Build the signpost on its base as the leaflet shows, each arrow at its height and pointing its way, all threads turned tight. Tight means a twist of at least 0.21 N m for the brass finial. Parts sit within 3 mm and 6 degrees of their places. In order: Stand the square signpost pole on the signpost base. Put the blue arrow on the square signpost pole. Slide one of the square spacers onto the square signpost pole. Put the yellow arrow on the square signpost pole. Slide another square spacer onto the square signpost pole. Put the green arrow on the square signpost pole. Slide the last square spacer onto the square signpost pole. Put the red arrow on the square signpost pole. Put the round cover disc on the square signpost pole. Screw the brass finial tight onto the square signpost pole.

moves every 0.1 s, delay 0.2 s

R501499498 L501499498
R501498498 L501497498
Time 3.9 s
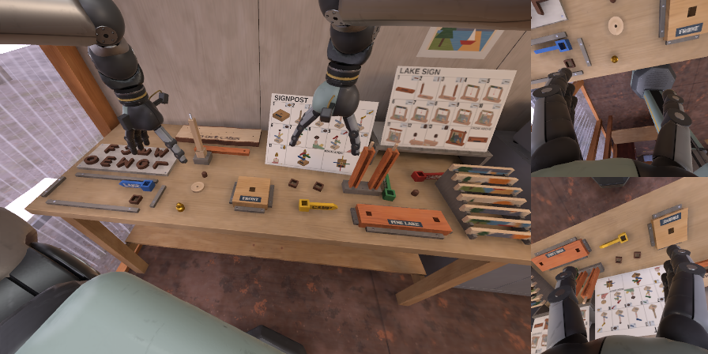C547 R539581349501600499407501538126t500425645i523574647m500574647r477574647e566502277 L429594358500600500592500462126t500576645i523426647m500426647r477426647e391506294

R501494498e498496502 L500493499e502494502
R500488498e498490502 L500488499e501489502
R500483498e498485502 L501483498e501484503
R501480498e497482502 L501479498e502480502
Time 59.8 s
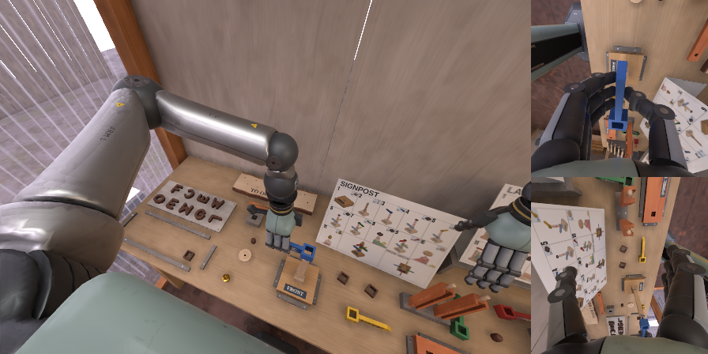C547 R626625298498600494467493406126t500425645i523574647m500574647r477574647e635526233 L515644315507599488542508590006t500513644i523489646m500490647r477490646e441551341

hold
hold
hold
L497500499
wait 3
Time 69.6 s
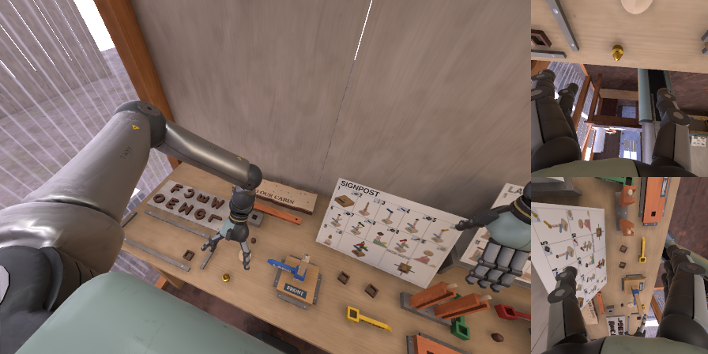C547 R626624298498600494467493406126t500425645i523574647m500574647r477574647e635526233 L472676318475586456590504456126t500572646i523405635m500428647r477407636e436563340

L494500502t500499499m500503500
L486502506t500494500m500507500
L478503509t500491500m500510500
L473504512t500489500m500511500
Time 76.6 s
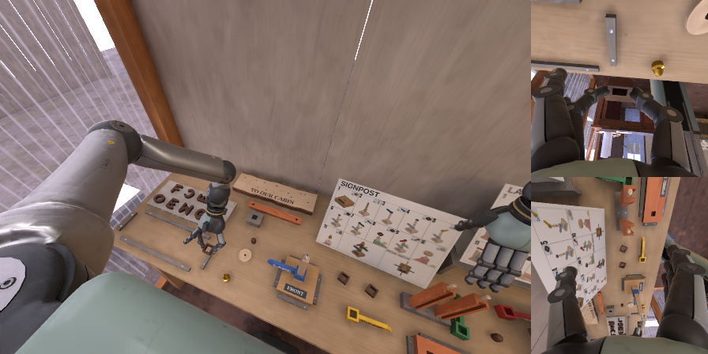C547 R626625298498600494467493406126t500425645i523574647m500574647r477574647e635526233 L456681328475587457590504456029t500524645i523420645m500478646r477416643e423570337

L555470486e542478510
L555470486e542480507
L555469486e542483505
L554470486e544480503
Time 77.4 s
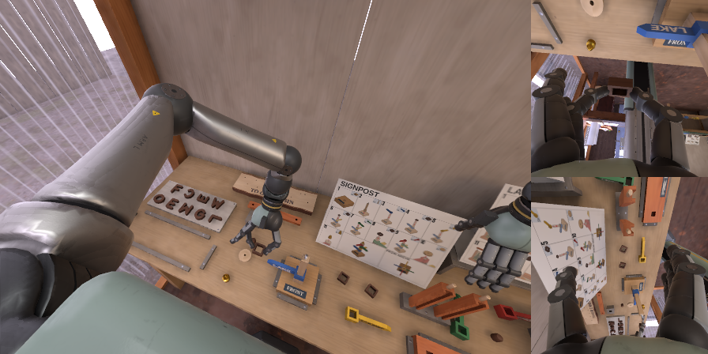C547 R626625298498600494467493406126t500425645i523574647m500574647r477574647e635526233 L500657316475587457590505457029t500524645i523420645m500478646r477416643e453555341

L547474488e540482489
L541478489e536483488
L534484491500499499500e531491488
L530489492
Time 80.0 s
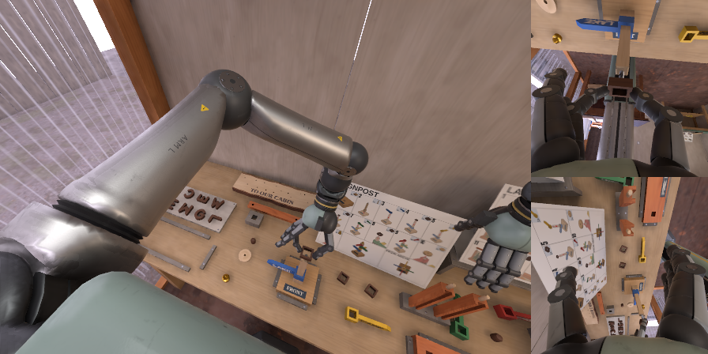C547 R626625298498600494467493406126t500425645i523574647m500574647r477574647e634526233 L532647308475587457590505458029t500524645i523420645m500478646r477416643e483546333

L498511499501500500500
L498507499
L499505499
L498504499
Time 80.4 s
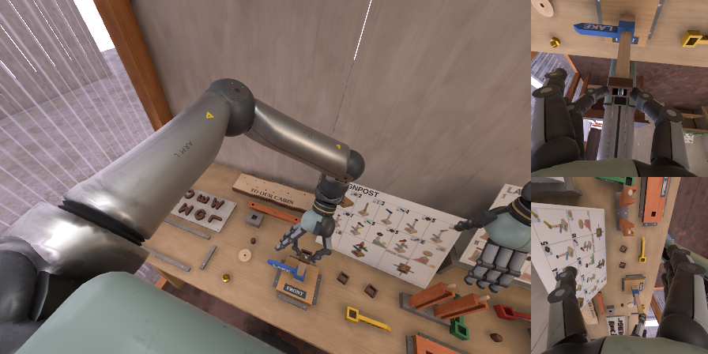C547 R626625298498600494467493406126t500425645i523574647m500574647r477574647e634526233 L532652308475587457590505458029t500524645i523420645m500478646r477416643e484550333

L498504499
L498505500
L499505500
L499505499
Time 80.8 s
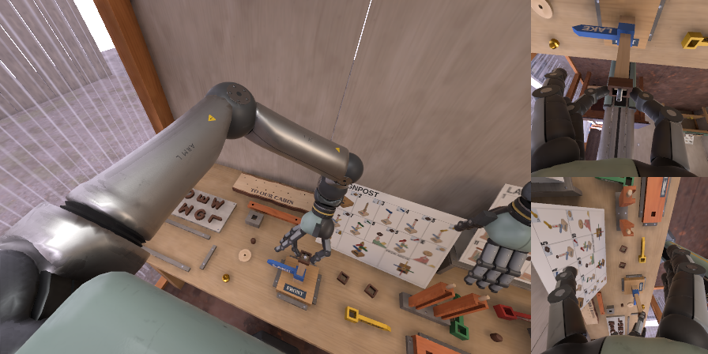C547 R626625298498600494467493406126t500425645i523574647m500574647r477574647e635526233 L532654308475587457590505458029t500524645i523420645m500478646r477416643e485551333

L498506499
L498508499
L498511500
L498514500
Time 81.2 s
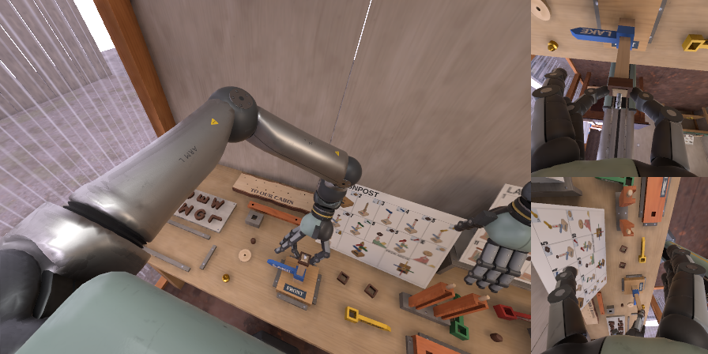C547 R626625298498600494467493406126t500425645i523574647m500574647r477574647e634526233 L532657308475587457590505458029t500524645i523420645m500478646r477416643e485553333

L498516499
L498521499
L498526500
L498530500
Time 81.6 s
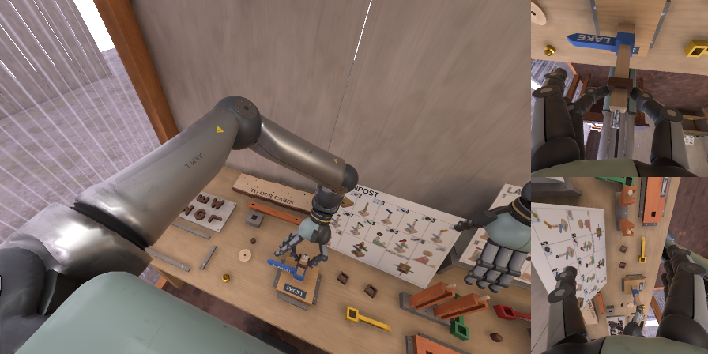C547 R626625298498600494467493406126t500425645i523574647m500574647r477574647e634526233 L532666308475587457590505458029t500524645i523420645m500478646r477416643e487558332

L498531500
L498528499
L498522499
L498516499
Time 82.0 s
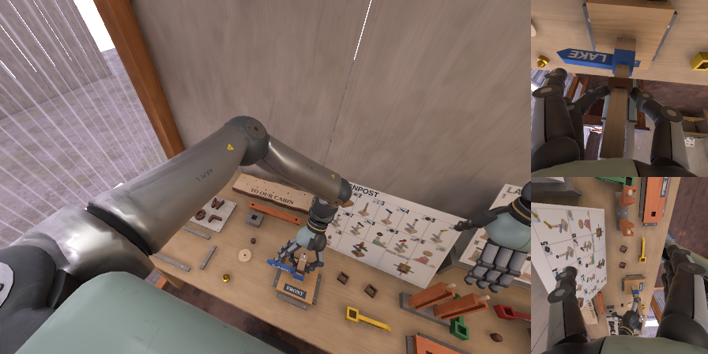C547 R626625298498600494467493406126t500425645i523574647m500574647r477574647e634526233 L532677308475587456590505458029t500524645i523420645m500478646r477416643e490566330

L498510500
L498505500
L498502500
hold
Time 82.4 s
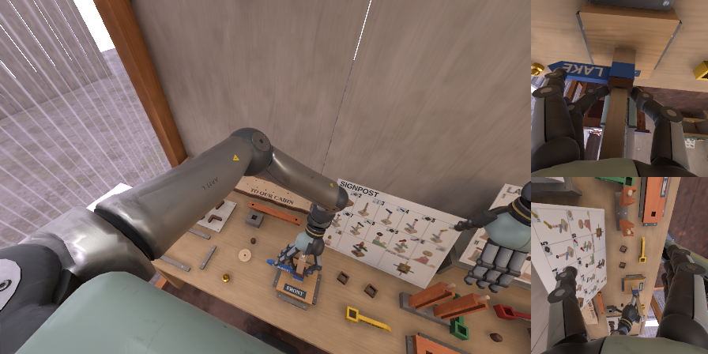C547 R626625298498600494467493406126t500425645i523574647m500574647r477574647e634526233 L532684308475587456591504458029t500524645i523420645m500478646r477416643e492571328

hold
Lt500492498i500501500m500512497r500496498
L497500500t500497499m500504499r500499499
Lt500501500i500499500m500499500r500501500
Li500499500r500501501
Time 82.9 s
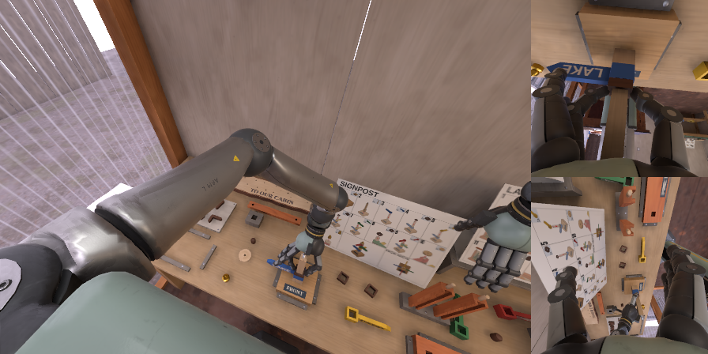C547 R626625298498600494467493406126t500425645i523574647m500574647r477574647e634526233 L532684308476587456591504458029t500524645i523421645m500478646r477415643e491571329

Lt500501500m500499500r500503502
Lm500499500
Lt500503500i500496498m500497500r500497499
Lt500507500i500490494m500493500r500490494
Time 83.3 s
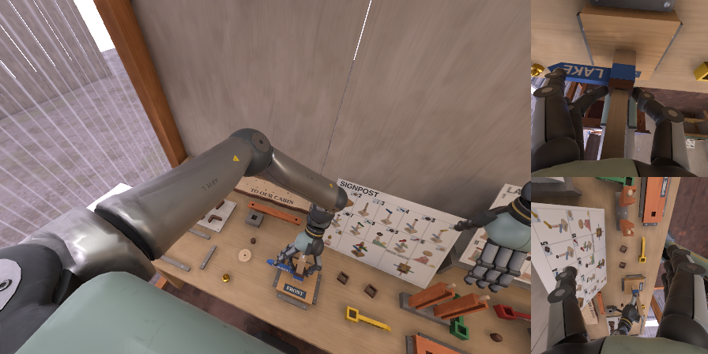C547 R626625298498600494467493406126t500425645i523574647m500574647r477574647e634526233 L532684308476587457591504458033t500527645i523420645m500476646r477417643e491571328

Lt500509500i500484490m500492500r500488492
Lt500507500i500485489r500486490
Lt500503500i500489492r500490492
Li500492493r500495496
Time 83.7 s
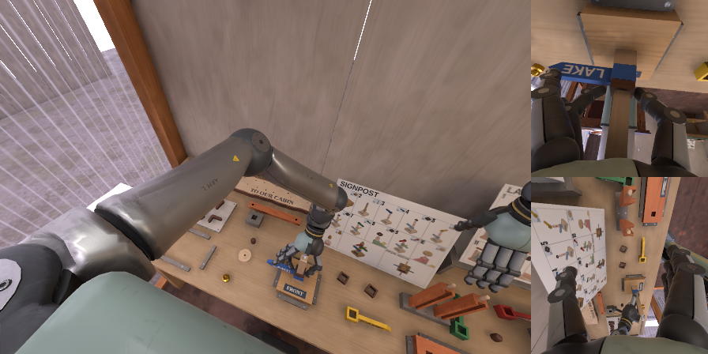C547 R626625298498600494467493406126t500425645i523574647m500574647r477574647e634526233 L532684308475587457591505458043t500532645i523412640m500471647r477411640e491571328

Li500494495r500496497
L499499499
hold
Lr500495496
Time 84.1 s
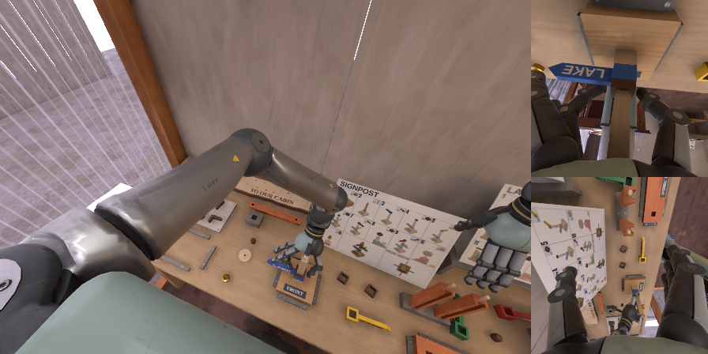C547 R626625298498600494467493406126t500425645i523574647m500574647r477574647e634526233 L532684308475587457591505458049t500535645i523400631m500468646r477404635e491571328

R498499499t500501500i500499500m500499500r500499500 L499498500
R494506496t500504500i500496500m500496500r500496500 L500493504
R490514492t500508500i500492500m500492500r500492500 L503486509r500498498
R486522488t500510500i500490500m500490500r500490500e506516499 L506480515
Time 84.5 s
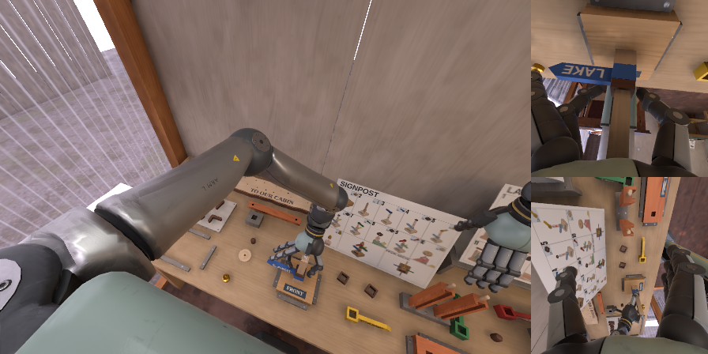C547 R625625298498600494467494406126t500425645i523573647m500573647r477573647e634526233 L532684308475587457591505458049t500535645i523398629m500468646r477399631e492571328

R483528486t500510500i500490500m500490500r500490500e507522500 L507476520
R479535483t500509500i500490500m500490500r500490500e508526500 L504473526500498500500
R476541481t500507499i500489499m500489499r500489499e508530501 L498471531500494500500
R473545479500501500500t500506499i500489499m500489499r500489499e507533502 L481474533500484500500
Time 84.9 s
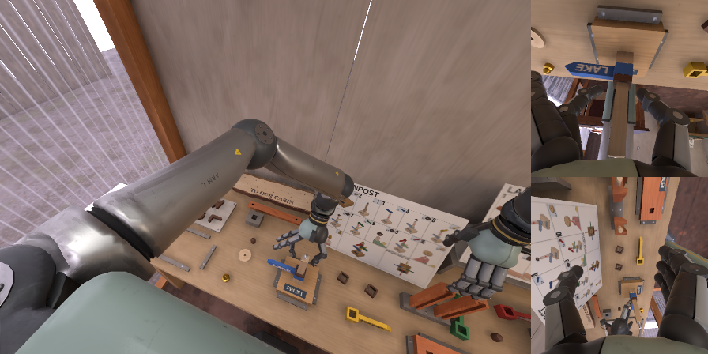C547 R619636293498600494467493406108t500436646i523561647m500561647r477561647e637532232 L535674316476587457591505458049t500535645i523398629m500468646r477399631e493566328

R470549477t500506500i500489500m500489500r500489500e506536503 L463477532500473500500
R468550477500501500500t500507500i500490500m500490500r500490500e504540504 L453480528500466500500
R468549477t500508499i500489500m500489500r500489500e503537504 L453484522499464499500
R472548477t500509500i500488500m500488500r500488500e500538504 L455487518499464499500
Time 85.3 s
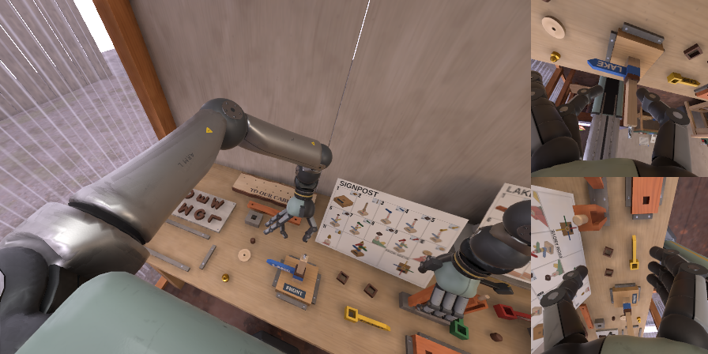C547 R607657284498600493466493406088t500443645i523549646m500549646r477549646e639546233 L526664331489587452599505487049t500535645i523398629m500468646r477399631e478559336

R478543480501501500500t500510500i500488500m500488500r500488500e498533505 L459487516499464500500
R483538483t500510500i500488500m500488500r500488500 L461487516500464500500
R487533488t500510500i500488500m500488500r500488500 L462488516500465500500
R492527493t500510500i500489500m500489500r500489500 L462489515499465500500
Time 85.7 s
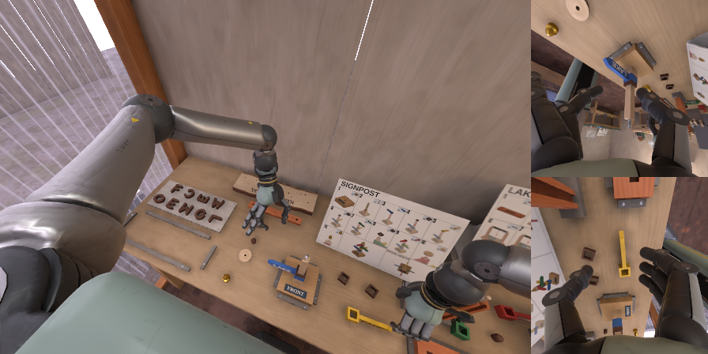C547 R596680274498600493465493407063t500453645i523534647m500534647r477534647e640565235 L507657341520587455588504547049t500535645i523398629m500468646r477399631e432560340

R496521497t500510500i500495500m500495500r500495500 L461489515499464500500
R498513499t500511500i500496500m500496500r500496500 L461488515500464500500
R499505498t500512500 L462488515500464500500
Rt500506500i500499500m500499500r500499500 L461487516500464500500
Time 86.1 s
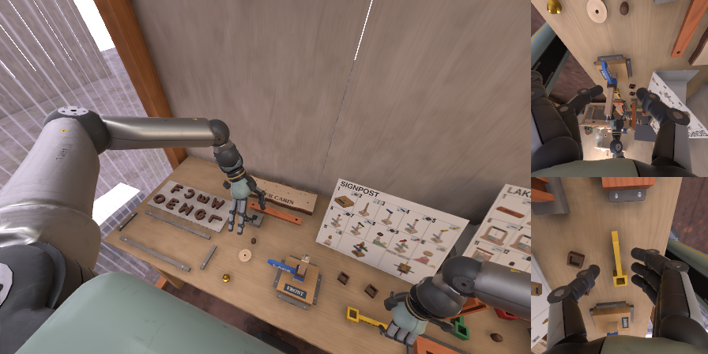C547 R594689272498600494465493407043t500464645i523525646m500525646r477525646e639571237 L491652349541587472551504586049t500535645i523398629m500468646r477399631e403562328

Rt500507498i500495499m500495499r500495499 L461487516500465500500
Rt500502500i500499500m500499500r500499500 L461487516500467500500
Rt500505500 L463488516500469500500
Rt500505499i500499500m500498500r500498500 L466489515500474500500
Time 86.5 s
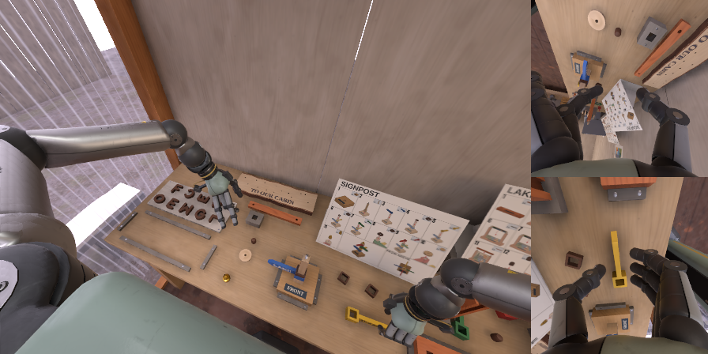C547 R594689273498600494465493407033t500471645i523522646m500522646r477522646e639571238 L477648356549587494506504600049t500535645i523398629m500468646r477399631e387562316

Rt500500501i500501500m500501500r500501500 L471490513501480500500
Rt500501500 L477492510501485500500
L483494507500490500500
L490496504500494500500
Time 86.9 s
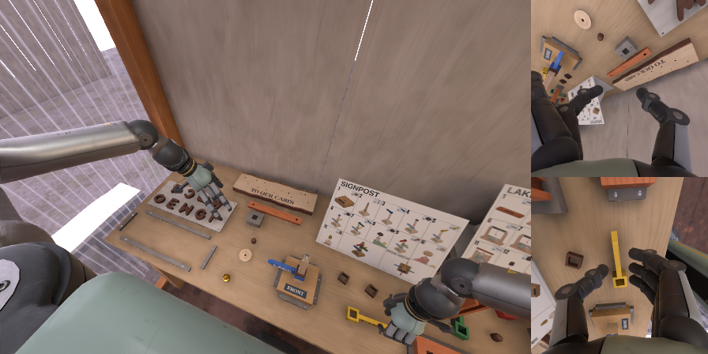C547 R595689273498600494465493407030t500474645i523522646m500521646r477521646e639571238 L463643364548587512470503595049t500535645i523398629m500468646r477399631e377561304

Rt500501500 L496498501
hold
hold
hold
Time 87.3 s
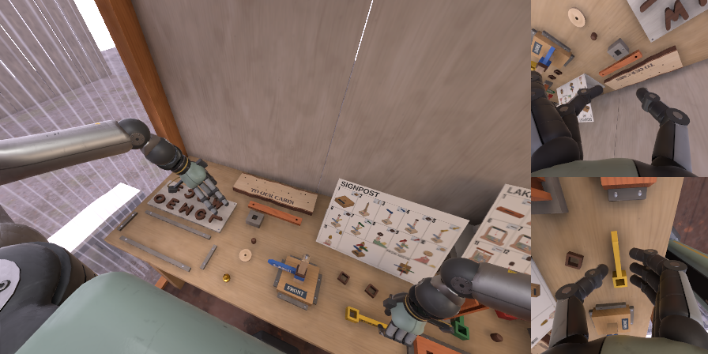C547 R594690273498600494465493407030t500475645i523523646m500523646r477523646e639571238 L459642366547587516463503593049t500535645i523398629m500468646r477399631e374560300

hold
R501500499 L501499498
R502500499 L502498497
hold
R501500498
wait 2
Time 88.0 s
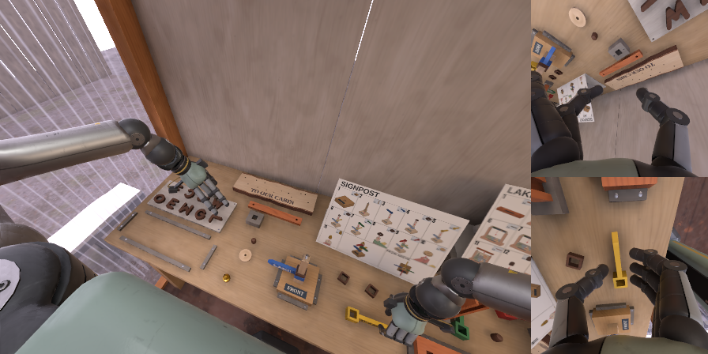C547 R595690273498600494465493407030t500475645i523523646m500523646r477523646e639571237 L459642365547587516463503593049t500535645i523398629m500468646r477399631e374560300

hold
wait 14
R498509500
R496518501
R496524501
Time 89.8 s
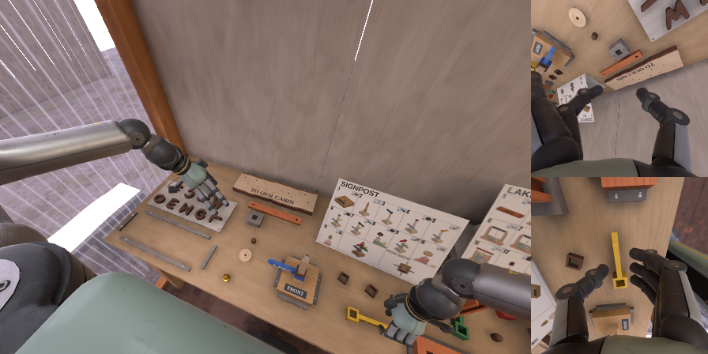C547 R595690273498600494465493407030t500475645i523523646m500523646r477523646e639571237 L459642366547587516463503593049t500535645i523398629m500468646r477399631e374560300

R496527502t500502500i500499500m500499500r500499500
R497526501500499500500
R499522499t500506498i500497499m500497499r500497499e493511510
R500517499t500501500i500501500m500501500r500501500
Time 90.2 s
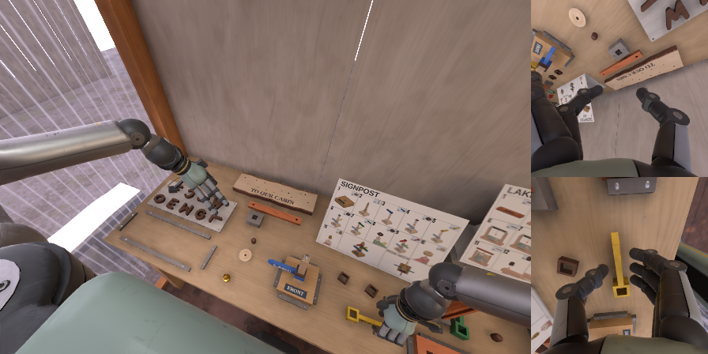C547 R593700274498600494465493407030t500475645i523523646m500523646r477523646e637577241 L459642366547587516463503593049t500535645i523398629m500468646r477399631e374560300

R500512499t500504499i500498500m500498500r500498500
R500506499t500499501i500500501m500500501r500500501
Rt500501500
Rt500498500
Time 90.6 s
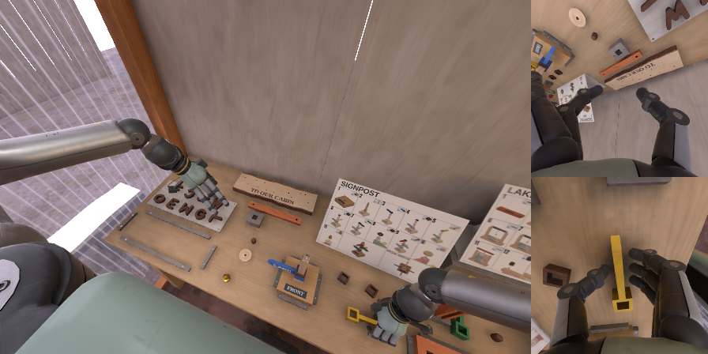C547 R593708274498600493466493406025t500479644i523521646m500521646r477521646e634582245 L459642365547587516463503593049t500535645i523398629m500468646r477399631e374560300

Rt500501500i500498500m500498500r500498500
Rt500504501i500495500m500495500r500495500
Rt500504501i500495500m500495500r500495500
Rt500504500i500495500m500495500r500495500
Rt500505500i500495500m500495500r500495500
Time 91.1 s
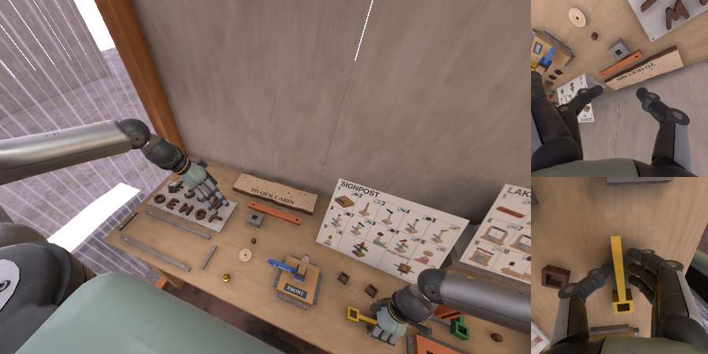C547 R593708274498600493466493406022t500480645i523519647m500519647r477519647e634582244 L459642365547587516463503593049t500535645i523398629m500468646r477399631e374560300

Rt500505500i500495500m500495500r500495500
Rt500505500i500495500m500495500r500495500
Rt500505500i500495500m500495500r500495500
Rt500501500i500494500m500497500r500499500
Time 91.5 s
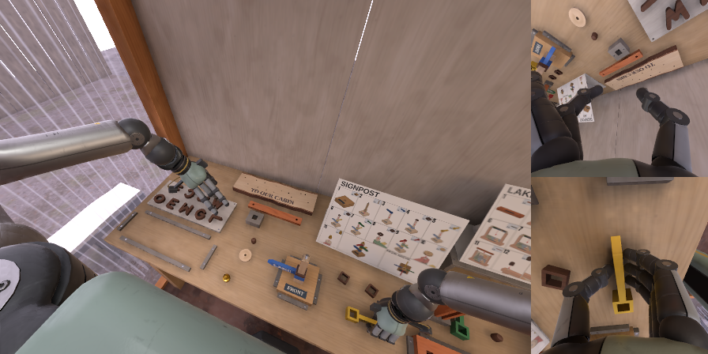C547 R593708274498600493466493406010t500485645i523513647m500513647r477513647e634582244 L459642365547587516463503593049t500535645i523398629m500468646r477399631e374560300

Rt500506498i500497499m500497499r500497499
Rt500514494i500494497m500493497r500493497
Rt500522489i500490495m500489495r500488495
Rt500523487i500489494m500488494r500488494
R500496498t500523488i500488495m500487495r500487495
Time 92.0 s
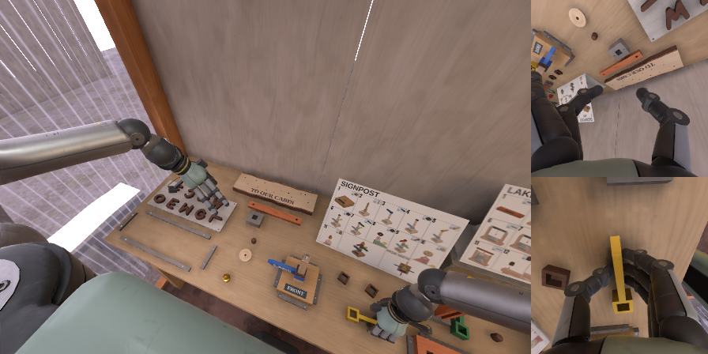C547 R593708274498600494466493406008t500486645i523511647m500511647r477512647e634582244 L459642366547587516463503593049t500535645i523398629m500468646r477399631e374560300

R500493498
R500490499m500487495r500487495
R500488500
R500485499
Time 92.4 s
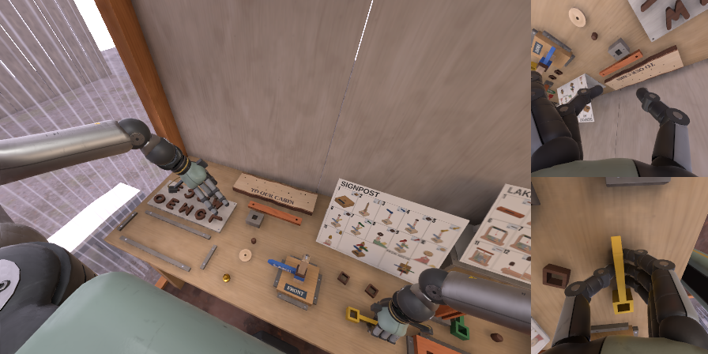C547 R593706273498600493466493406006t500487644i523511647m500511647r477511647e635580244 L459642365547587516463503593049t500535645i523398629m500468646r477399631e374560300

R500484499
R500486499
R500489499
R500493499
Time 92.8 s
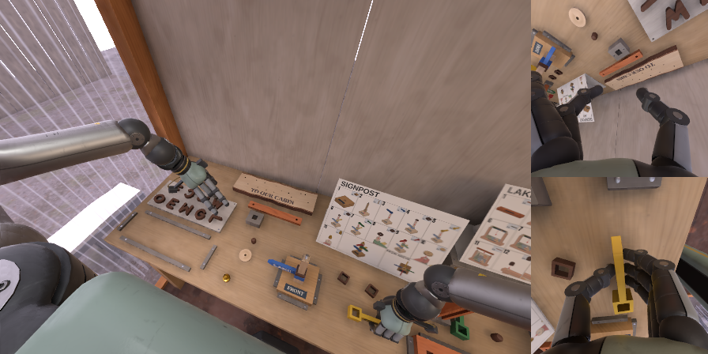C547 R593700274498600494466493406006t500487644i523511647m500511647r477511647e636577242 L459642365547587516463503593049t500535645i523398629m500468646r477399631e374560300

R501497499
hold
hold
R500492505500491500500
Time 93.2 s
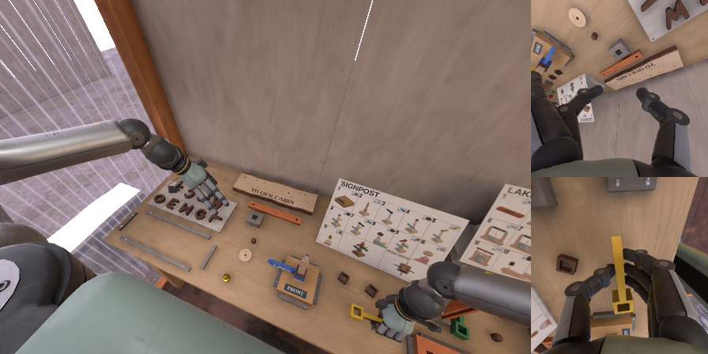C547 R593698274498600494466493406006t500487644i523511647m500511647r477511647e637576242 L459642366547587516463503593049t500535645i523398629m500468646r477399631e374560300

R499484511499481500500
R497479515499473501500
R497479517499467501500e493482521
R498479517499464500500e493487518
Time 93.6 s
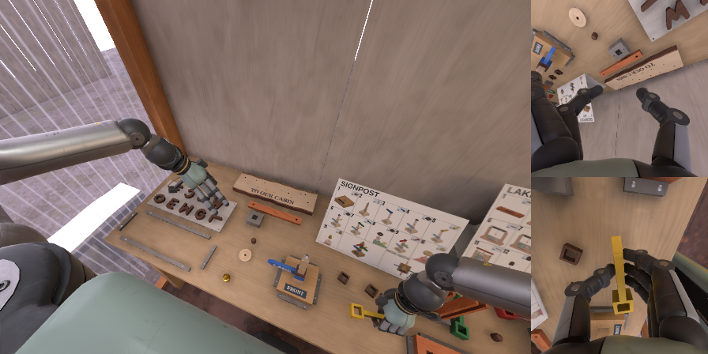C547 R593693277499600492484492402006t500487644i523511647m500511647r477511647e636574244 L459642366547587516463503593049t500535645i523398629m500468646r477399631e374560300

R498479516499464500500e494491514
R498479515499464500500e494489514
R499478516500466500500
R499481514500473499500
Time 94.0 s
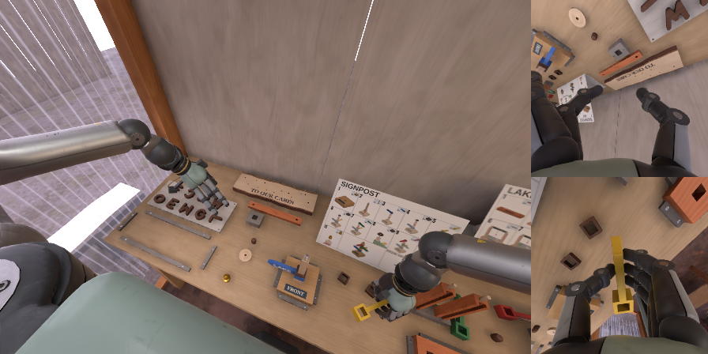C547 R592684285502600491537491407006t500487644i523511647m500511647r477511647e634568251 L459642365547587516463503593049t500535645i523398629m500468646r477399631e374560300

R499485510500481499500
R499491506500490500500
R500496502500496500500
hold
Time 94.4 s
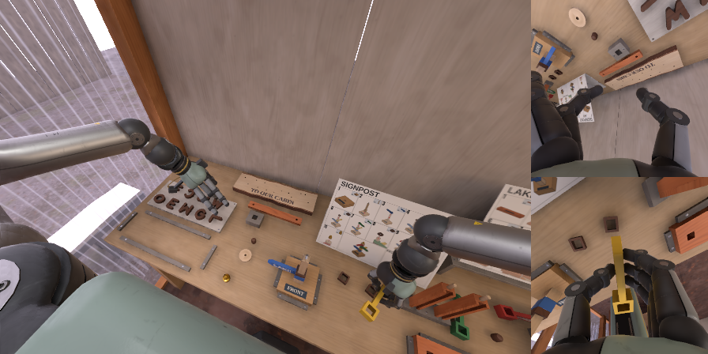C547 R591677291506600492568490427006t500487644i523511647m500511647r477511647e632562256 L459642365547587516463503593049t500535645i523398629m500468646r477399631e375560300

hold
hold
hold
B498497504
B494489515
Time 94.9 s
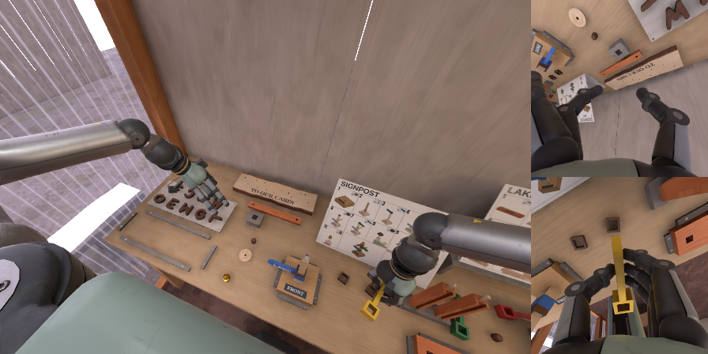C547 R591677291506600492569490428006t500487644i523511647m500511647r477511647e631561256 L459642365547587516463503593049t500535645i523398629m500468646r477399631e374560300

B488476530
B482464545
B477454556
B474449563
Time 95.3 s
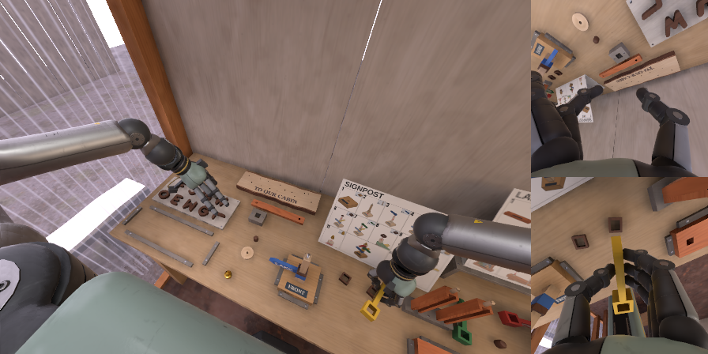C547 R592677290507599492569490428006t500487644i523511647m500511647r477511647e633561254 L460642364548587515463504593049t500535645i523398629m500468646r477399631e376560298

B473446567
B474447567
B476451561
B479458553
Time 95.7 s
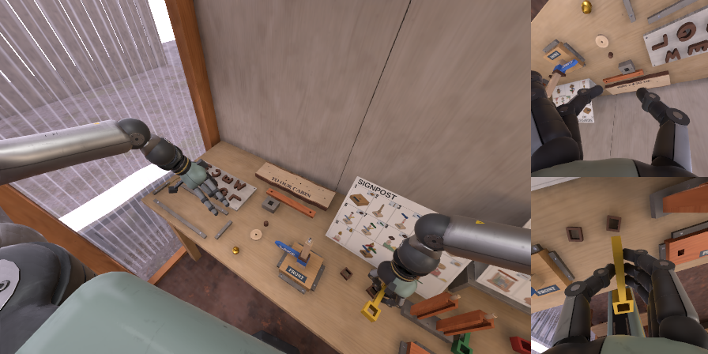C546 R592677291506600493569490428006t500487644i523511647m500511647r477511647e632562258 L459641366547587516463503593049t500535645i523398629m500468646r477399631e375560296

B484469540
B490480526
hold
hold
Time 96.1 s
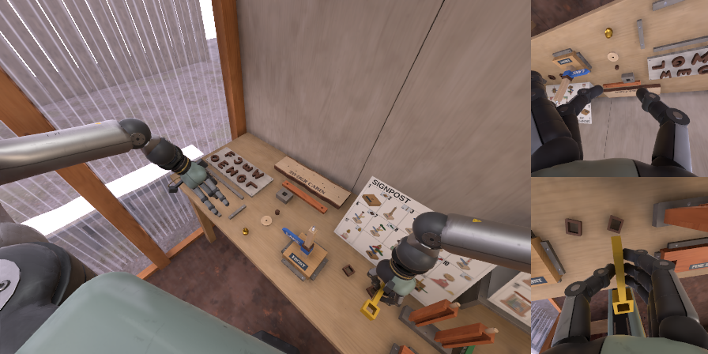C546 R591677292506600492569490428006t500487644i523511647m500511647r477511647e630562258 L459641366547587516463503593049t500535645i523398629m500468646r477399631e374560302

hold
hold
Rt500521490i500487495m500486494r500486494
hold
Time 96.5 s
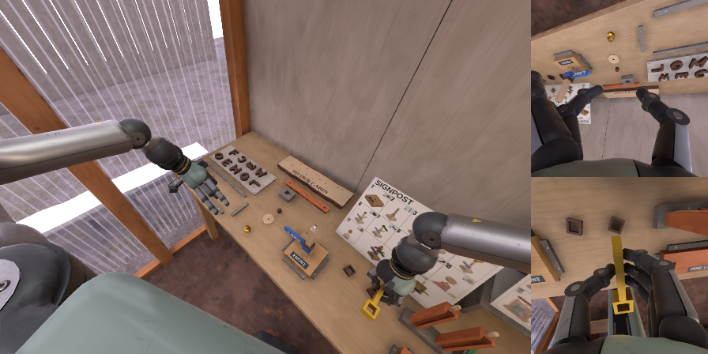C547 R591677291506599492569490428006t500487644i523511647m500511647r477511647e631562256 L459642366547587516463504593049t500535645i523398629m500468646r477399631e375560300

hold
hold
hold
hold
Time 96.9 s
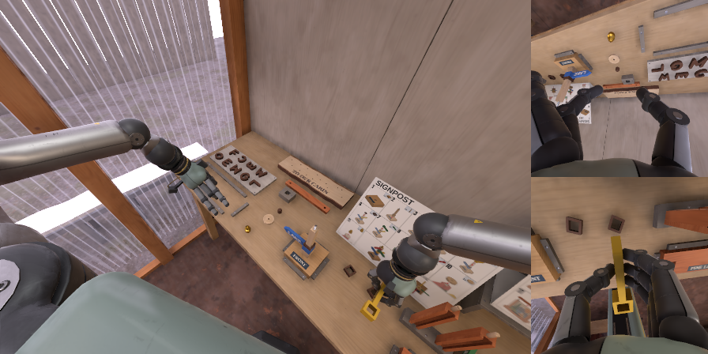C547 R591677291506600493569490428006t500487645i523511647m500511647r477511647e631562257 L459641365547587516463503593049t500535645i523398629m500468646r477399631e374560300

R498494507
R496489514
R494485521
R492483526
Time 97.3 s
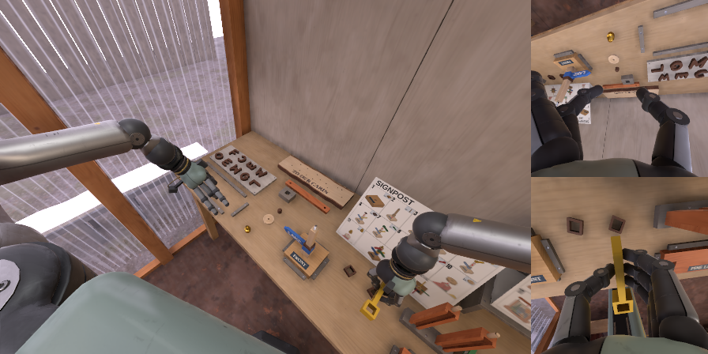C547 R591675293506600492569490428006t500487645i523511647m500511647r477511647e630560258 L459642365547587516463503593049t500535645i523398629m500468646r477399631e374560300

R491479533
R490476537
R488472542
R487471544
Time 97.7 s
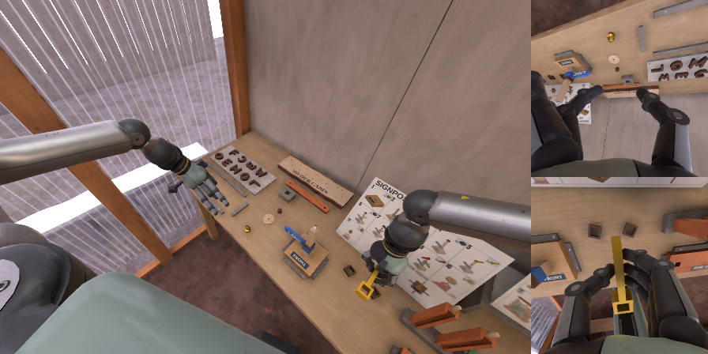C547 R588669304506600492569490428006t500487645i523511647m500511647r477511647e626558264 L459642365547587516463503593049t500535645i523398629m500468646r477399631e374560300

R487470546e469483528
R487471545e464477528
R489473541e464480525
R491477536500500500500e468488520
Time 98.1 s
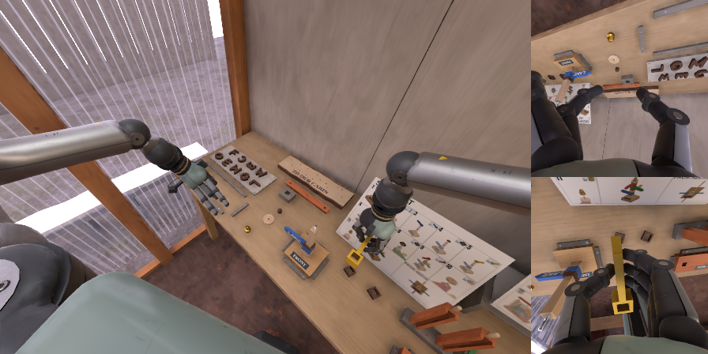C547 R582657324506599492569490428006t500487645i523511647m500511647r477511647e615551275 L459642365547587516463503593049t500535645i523398629m500468646r477399631e374560300

R492480531
R494485525
R496493518
R497499512
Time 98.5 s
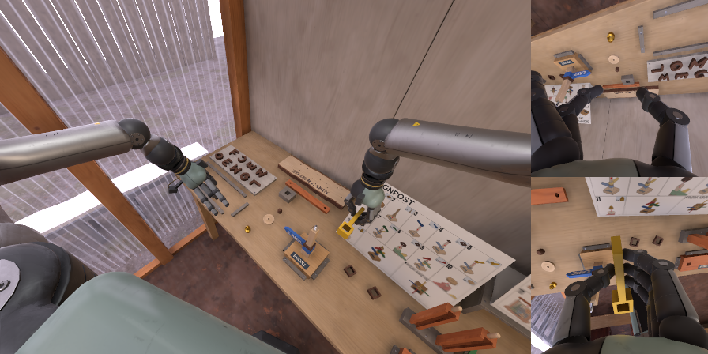C547 R578646342506599492569490428006t500487645i523511647m500511647r477511647e599544285 L459642365547587516463503593049t500535645i523398629m500468646r477399631e375560300

R499501505
R500500500
hold
hold
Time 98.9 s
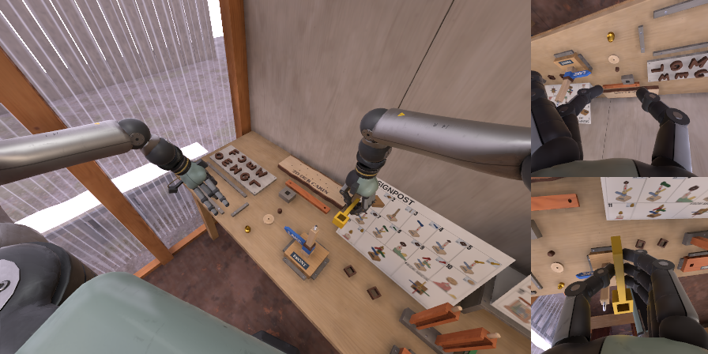C547 R576645347506599492569490428006t500487645i523511647m500511647r477511647e595545287 L459642365547587516463503593049t500535645i523398629m500468646r477399631e375560299

hold
hold
hold
R501499498
hold
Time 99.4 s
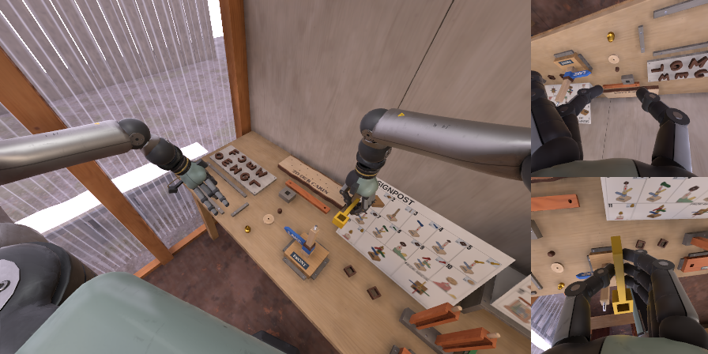C547 R576645347506599492569490428006t500487645i523511647m500511647r477511647e595545287 L459642365547587516463503593049t500535645i523398629m500468646r477399631e375560300

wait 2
R493499497
R484500496
R475500496
R471500496
